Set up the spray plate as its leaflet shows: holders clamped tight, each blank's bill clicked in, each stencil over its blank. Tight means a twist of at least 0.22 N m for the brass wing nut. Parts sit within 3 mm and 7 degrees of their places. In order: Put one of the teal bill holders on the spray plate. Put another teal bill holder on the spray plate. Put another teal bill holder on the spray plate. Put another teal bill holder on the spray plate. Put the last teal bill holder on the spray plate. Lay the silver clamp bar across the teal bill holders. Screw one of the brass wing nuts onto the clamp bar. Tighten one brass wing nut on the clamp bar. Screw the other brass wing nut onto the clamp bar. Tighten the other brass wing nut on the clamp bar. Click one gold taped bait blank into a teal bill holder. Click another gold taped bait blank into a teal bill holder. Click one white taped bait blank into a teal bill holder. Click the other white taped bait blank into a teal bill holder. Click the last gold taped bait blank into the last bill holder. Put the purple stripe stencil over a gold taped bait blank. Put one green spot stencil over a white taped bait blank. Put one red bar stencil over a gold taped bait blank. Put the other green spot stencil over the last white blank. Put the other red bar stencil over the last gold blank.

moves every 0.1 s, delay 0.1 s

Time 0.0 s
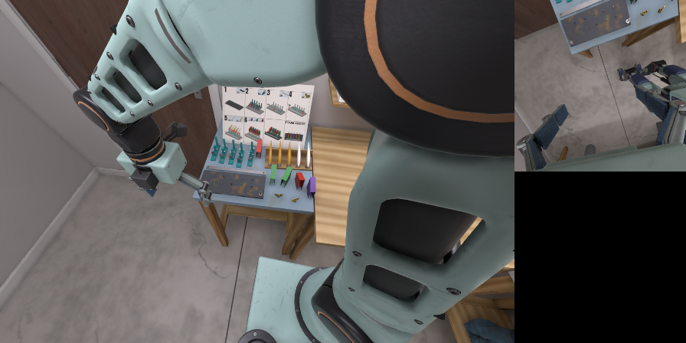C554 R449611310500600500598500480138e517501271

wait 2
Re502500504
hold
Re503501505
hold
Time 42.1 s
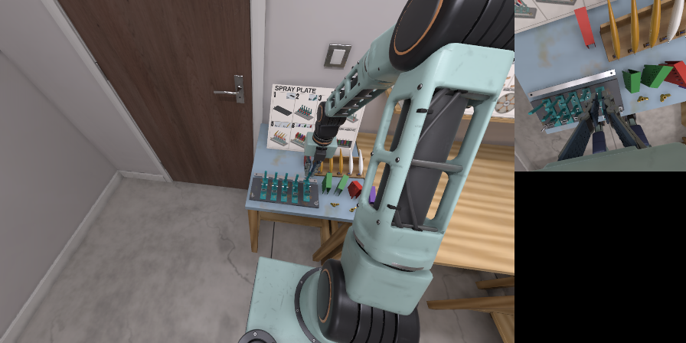C554 R553657363501600500599499485009e550518309

hold
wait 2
R499501500
R500503500
R500505501
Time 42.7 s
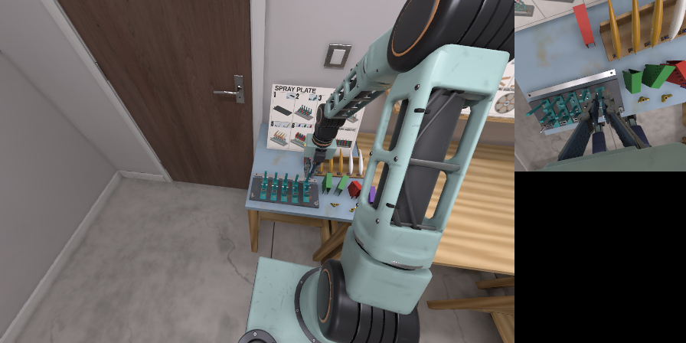C554 R552658363501600500599499485009e550518309

R500505501
R500505500
R500504500
R500504500
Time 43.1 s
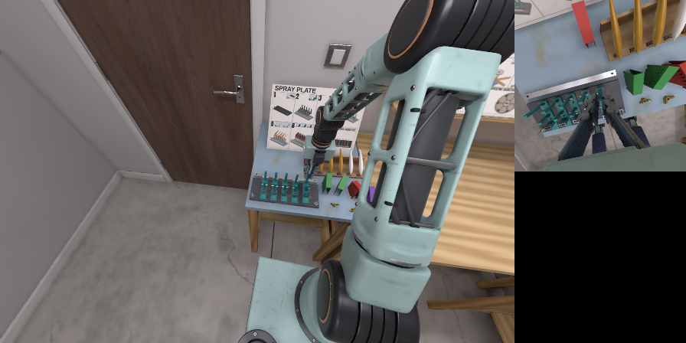C554 R553660363501600500599499485009e550520311

R500505500
R500505500
R500505500
R500503500
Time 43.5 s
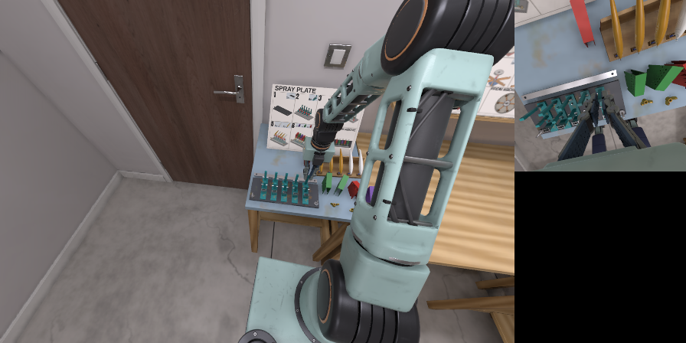C554 R553662363501600500599499485009e550521312

R500500500
hold
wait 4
R500500500500500500514
R500500500500500500510
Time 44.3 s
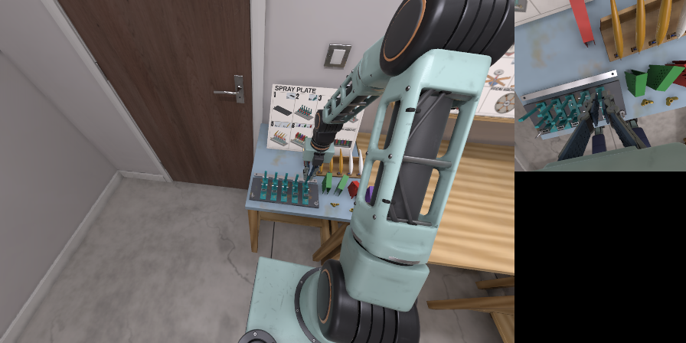C554 R553663363501600500599499485009e550521312

hold
hold
hold
hold
R500492500
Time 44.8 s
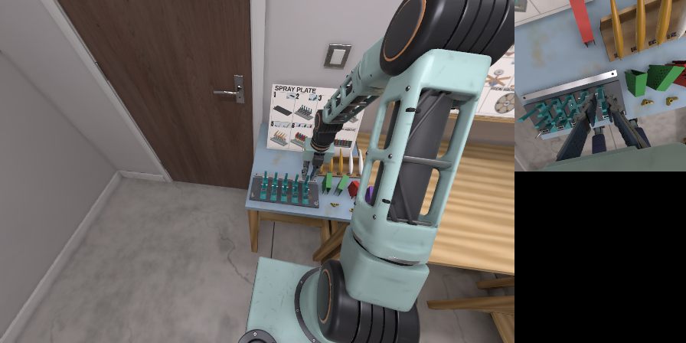C554 R553663363501600500599499485019e550521312

R500482500500499500500
R500471500500496500500
R499465501500491501504
R496466503499481501500
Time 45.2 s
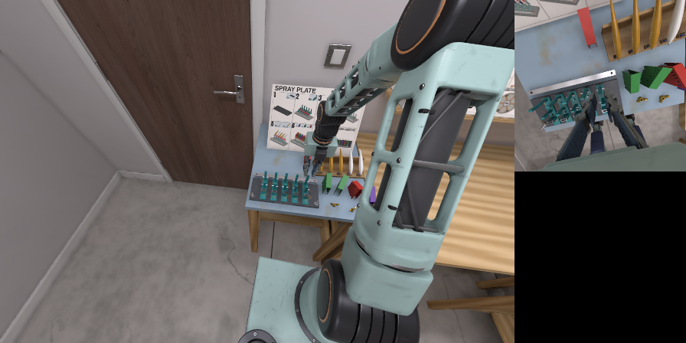C554 R552651363500600500600500492020e550515305

R493474505499472501500
R489484509499468501500
R486491510499467501500
R484498511499468501500
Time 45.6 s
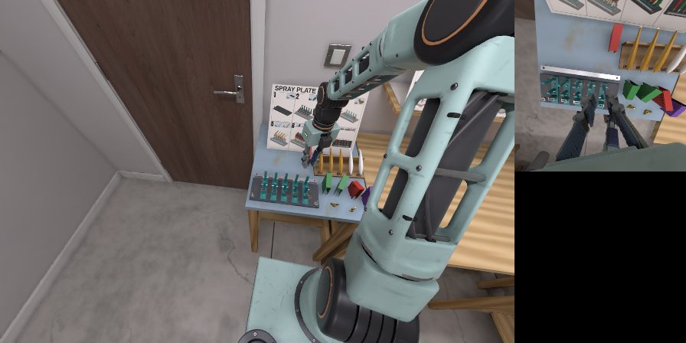C554 R548643366499600499593501537023e552514302

R484503511499467501500
R485507511499467502500
R486510511499467502500
R488514509499468501500
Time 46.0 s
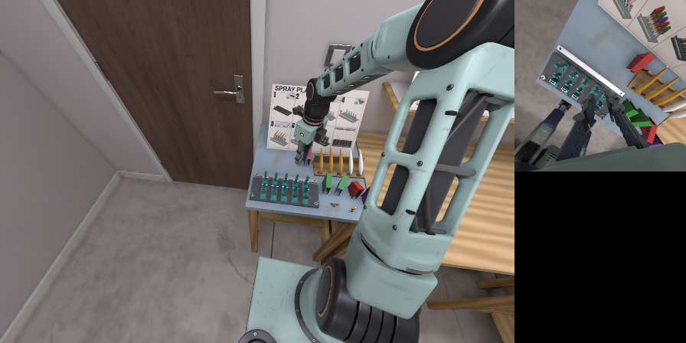C554 R541645371498600496564504577023e555518308

R489517507500468501500
R492523506500467501500
R495529504500470501500
R497538502500481501500
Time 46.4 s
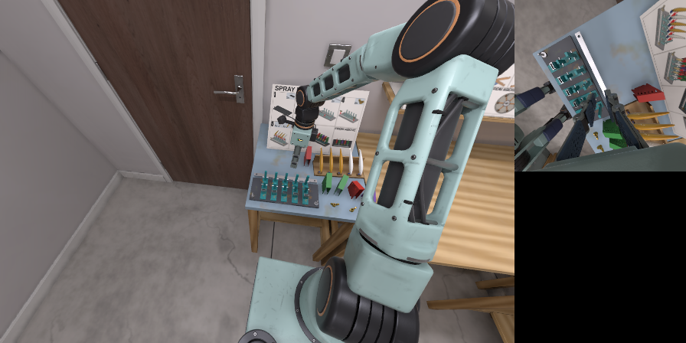C554 R538654374499600495525505597023e557524314

R499543500
R500538499
R500529500
R500516500
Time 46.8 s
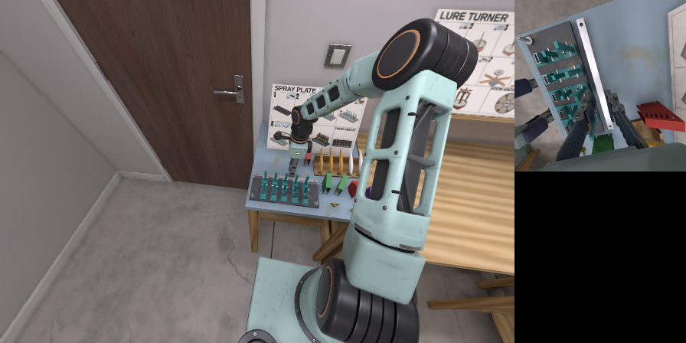C554 R537672374499600494515506599023e558536323

R501507500
R500502500
hold
hold
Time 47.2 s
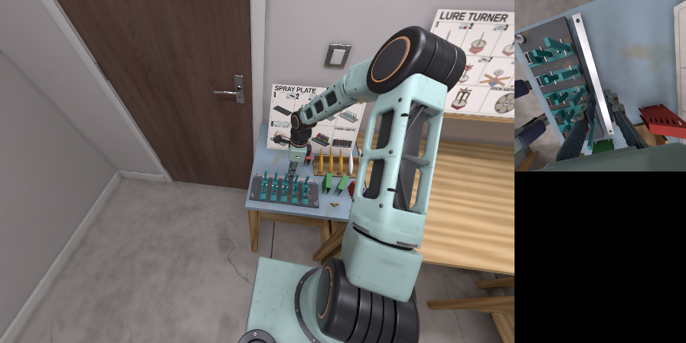C554 R538674374499600495515505599023e558537324

hold
R500501500
R500503501
R500504502
R500504502
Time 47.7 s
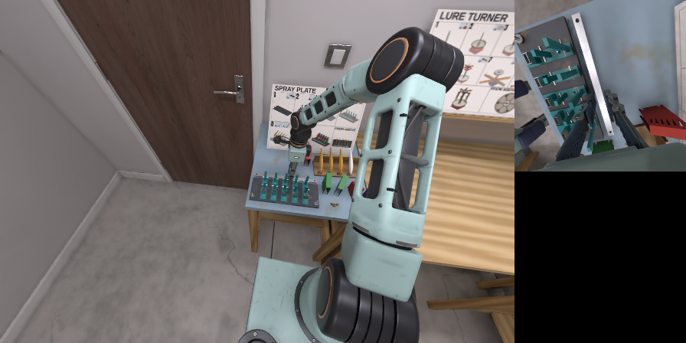C554 R538674374499600495515505599023e558537325

R500505501
R500505500
R500504499
R500502498
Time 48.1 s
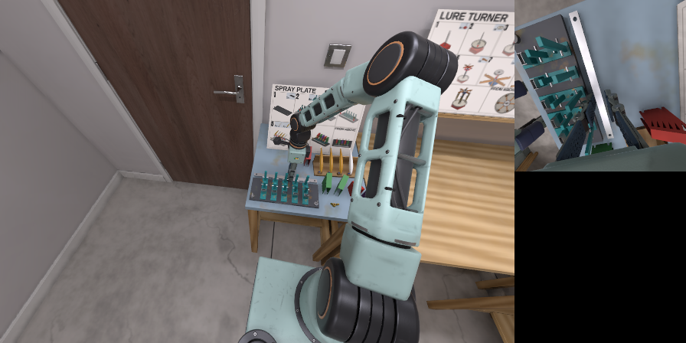C554 R537677375499600495515505599023e557539326

R500502497
R500503498
R500504500
R500505500
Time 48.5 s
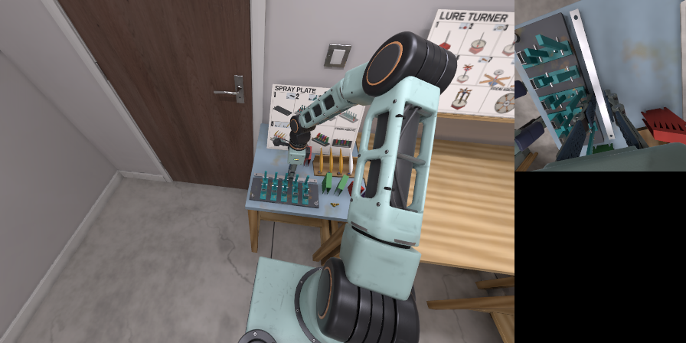C554 R537677374499600495515505599023e557539326

R500505499
hold
hold
hold
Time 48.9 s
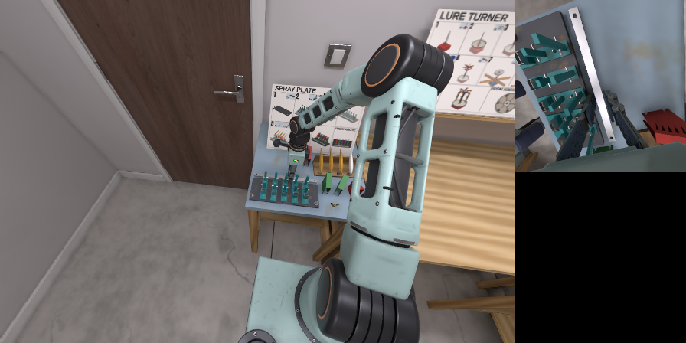C554 R537678374499600495515505599022e557540326

R500500500500500500477
hold
hold
hold
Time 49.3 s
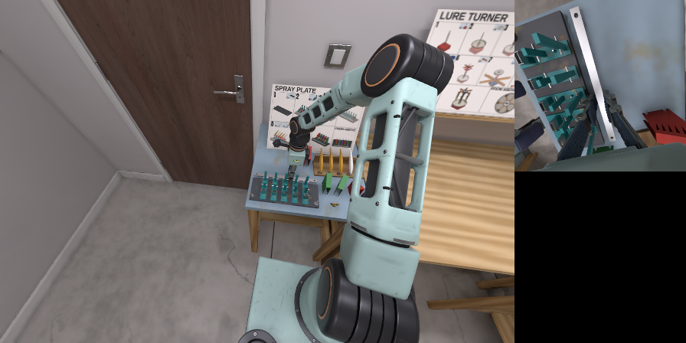C554 R537678374499600495515505599016e557540326

hold
hold
hold
hold
R500493500
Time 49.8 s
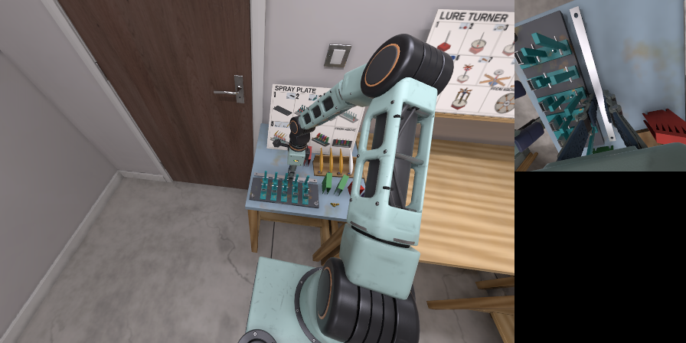C554 R537678374499600495515505599015e557540326

R500484500
R500472500
R500463500
R500458499
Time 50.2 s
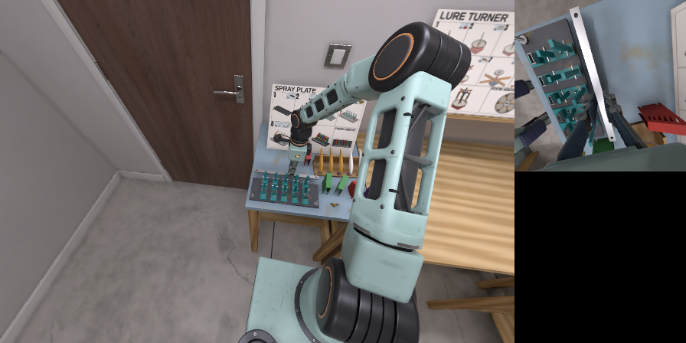C554 R537667374499600495515505599015e558533321

R500459498
R499466492
R497475484
R496487473
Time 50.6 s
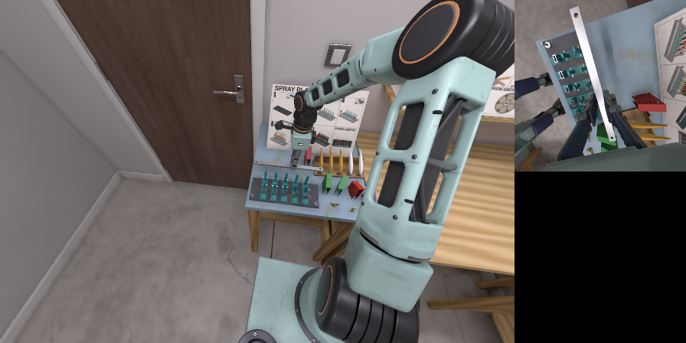C554 R537652370499600495515505599015e557523312

R495497465500500500500
R494507459
R494515457500500500500
R495521463
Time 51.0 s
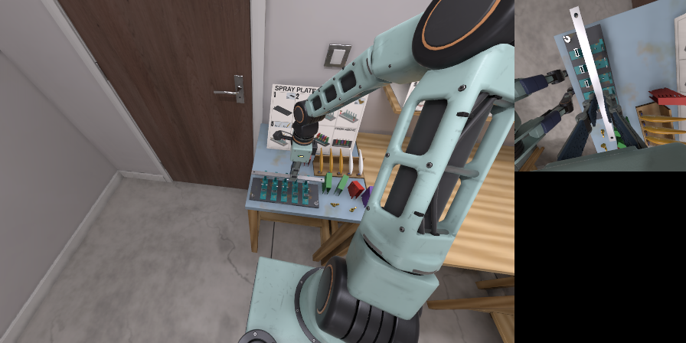C554 R535654356499600496515504599015e556517306

R496524470
R497524481
R499521491
R500513497
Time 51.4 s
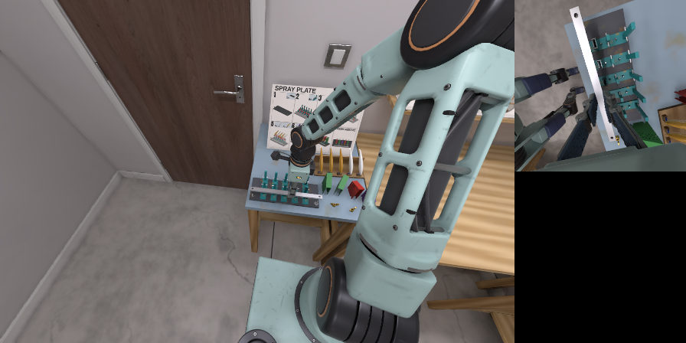C554 R533665344499600496515504599015e553518309

R500506499
hold
hold
hold
hold
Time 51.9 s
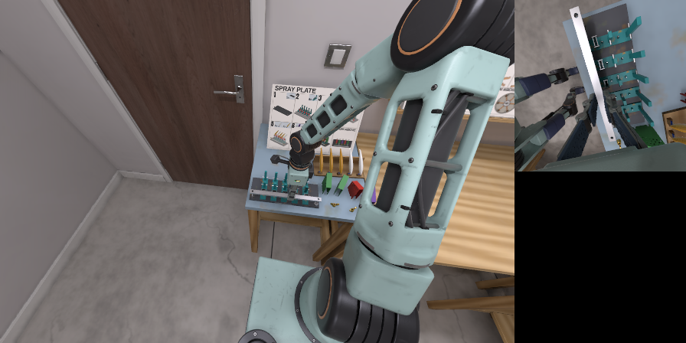C554 R533666344499600496515504599015e552519310

hold
R500501500
R500503500499500500500
R500505500
R500505500
R500505500
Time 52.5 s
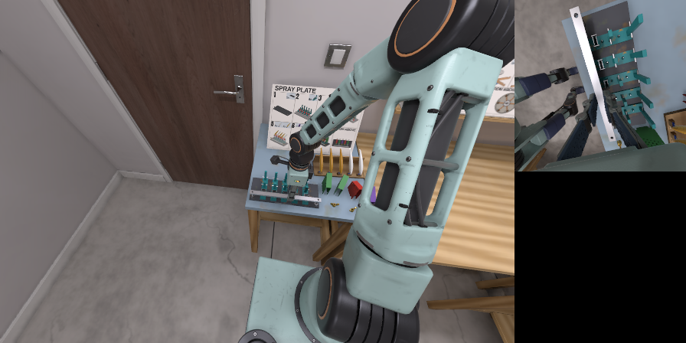C554 R533668344499600495515505599015e552521311

R500505500
R500505500
R500504500
R500504500
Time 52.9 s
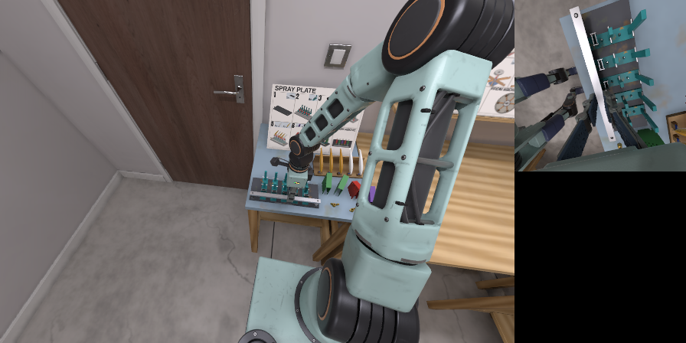C554 R533670344499600495515505599015e552522313

R500505500
R500505500
R500505500
R500505500
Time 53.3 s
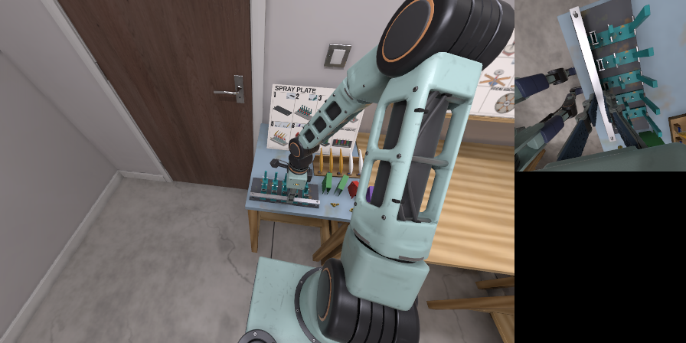C554 R533673344499600495515505599015e551524315

R500504500
R500503500
hold
R500500500
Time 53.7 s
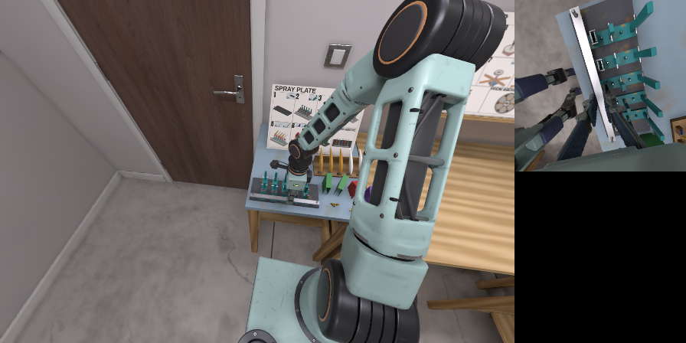C554 R533674344499600495515505599015e551524316

hold
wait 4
R500500500500500500514
R500500500500500500506
hold
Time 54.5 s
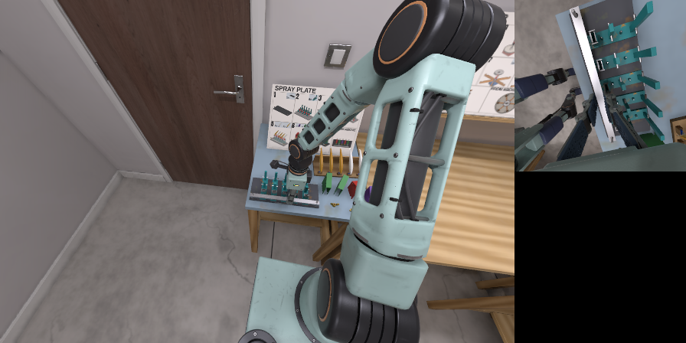C554 R533674344499600495515505599021e551524316

hold
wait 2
R500492500
R500483500
R500474499
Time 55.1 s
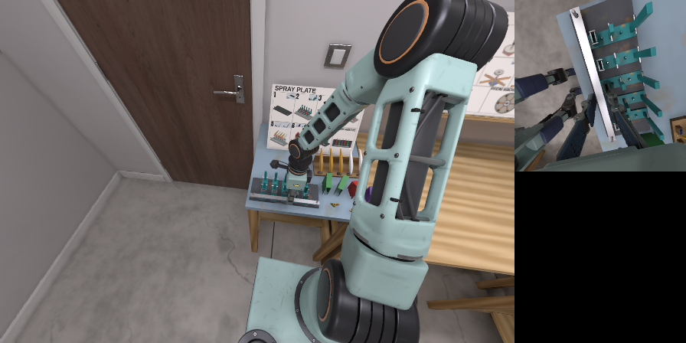C554 R533672344499600495515505599021e552522313

R502469499500499500509
R512474498500496500500
R523484497500493500500
R535496495500491500500
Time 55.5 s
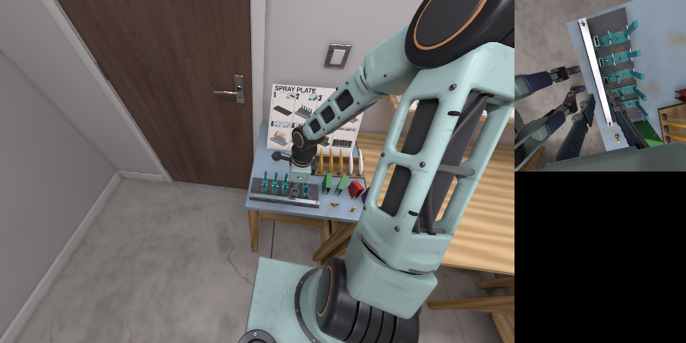C554 R537660344500600496511504599030e556515304

R544504494501490501500
R548507492501489501500
R549507492501489500500
R549507493501489499500
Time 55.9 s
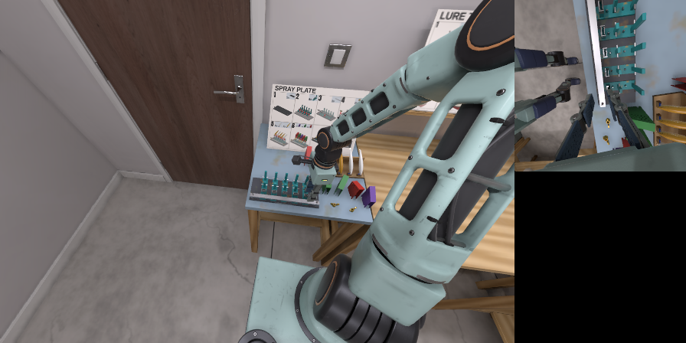C554 R556662340499600497495503600030e568516299

R548507493501489500500
R549507492501489500500
R549507492501489499500
R548507493501489499500
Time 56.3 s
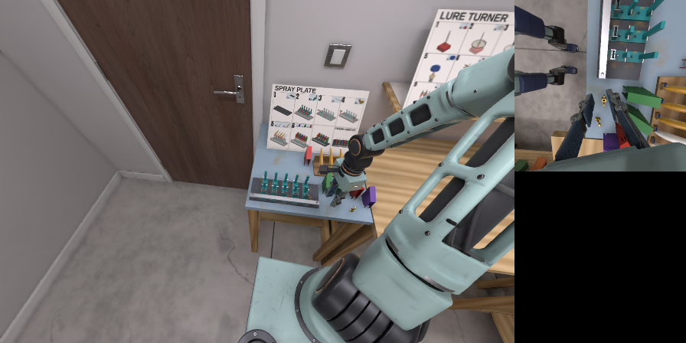C554 R577665337499600498478502598030e581520293

R544507493501490500500
R536505495501492500500
R526504496501494499500
R513503498501497499500
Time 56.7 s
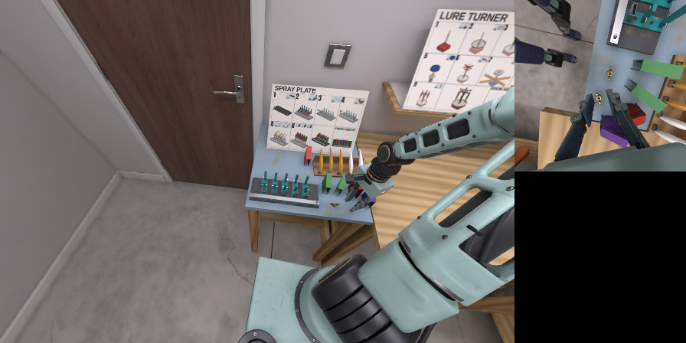C554 R594667334499600499465500594030e591524287

R504503500
hold
hold
R500500500
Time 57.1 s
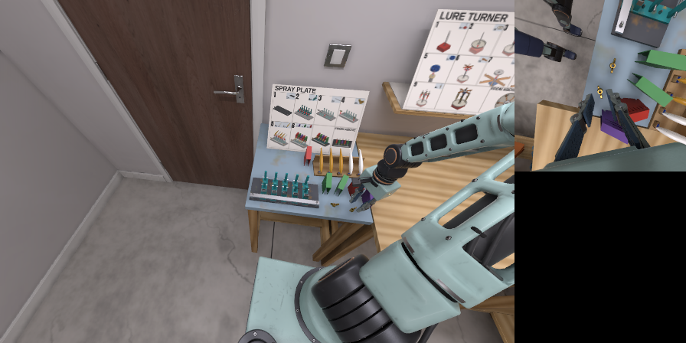C554 R597668334500600500463500593030e592524287

hold
R500501500
R500507499
R500514499
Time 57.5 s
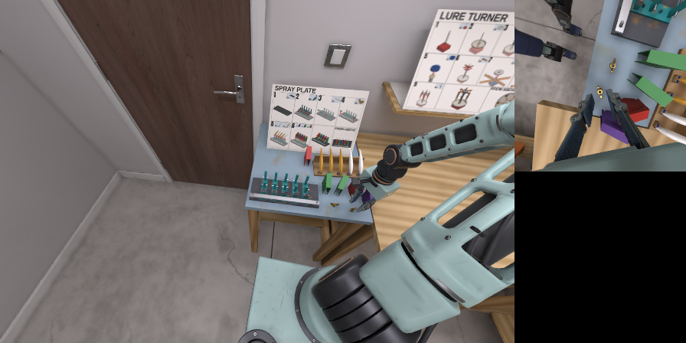C554 R597670334500600500463500593030e592525288

R500519500
R500520500
R500516500
R499509500
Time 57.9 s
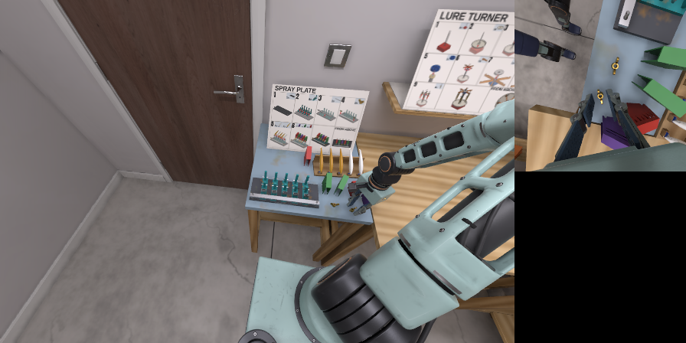C554 R597677333500600500463500593030e593529292

R500504500
hold
hold
R500499500500499500470
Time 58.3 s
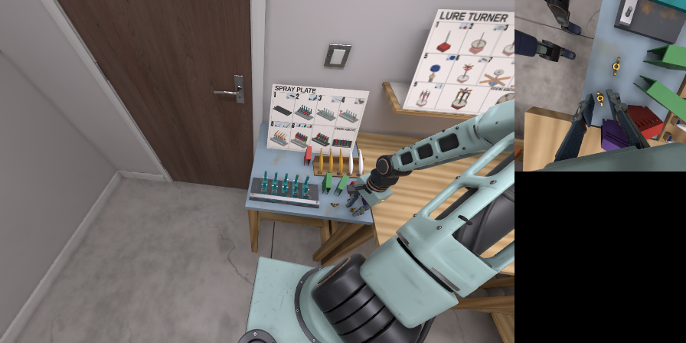C554 R597679333500600500463500593030e594530294

hold
R500500499500500500500
hold
hold
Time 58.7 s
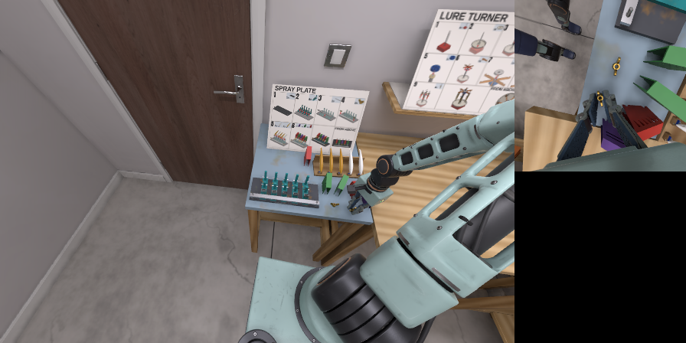C554 R597678333500600500463500593014e594530293

hold
hold
hold
R497492501
R492484502500501500500
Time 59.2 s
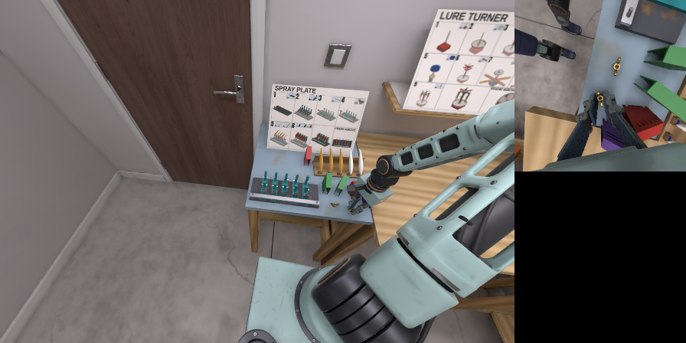C554 R596678333500600500463500593013e593529293

R479479503500502500500
R466479506500503500500
R455482508500503500500
R451486508499504500500
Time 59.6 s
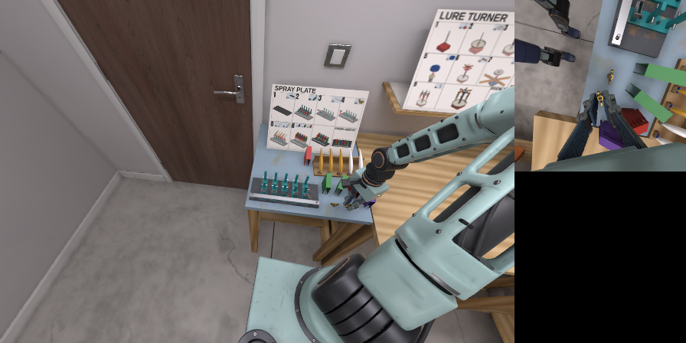C554 R585669335500600501466499594013e583521293

R451489508499504500500
R454491508500503501500
R464497506500502501500
R476503504
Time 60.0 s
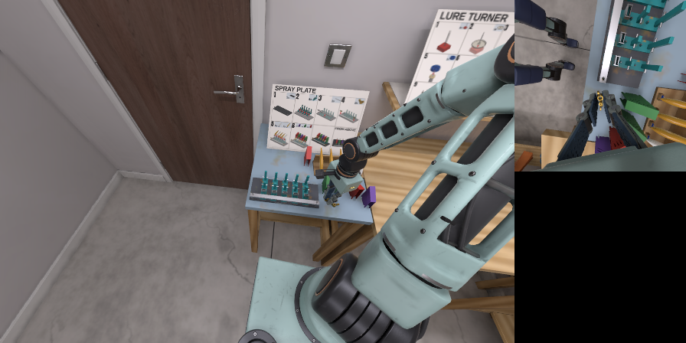C554 R565665339501600500471500596013e571518298

R488506502
R497505500
hold
hold
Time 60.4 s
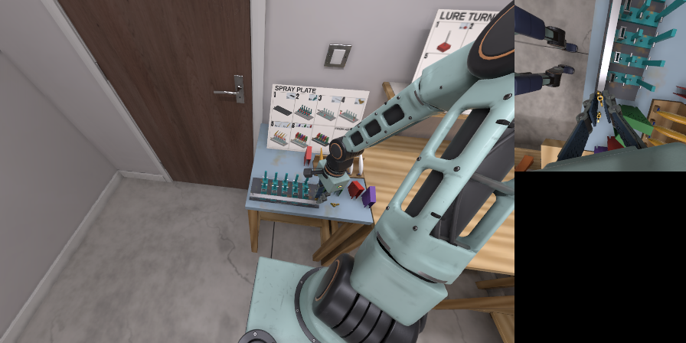C554 R560667340500600500471500596013e570519301

hold
R500500500
R500502500500501500500
R500504500
R500505500
